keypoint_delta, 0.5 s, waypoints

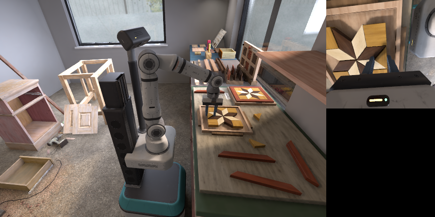R 263 565 797, 0 100 -1, -99 0 14, 37. Base. Camera 630, -3 54 84, 100 5 0

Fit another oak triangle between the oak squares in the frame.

R500500500515499498485499502
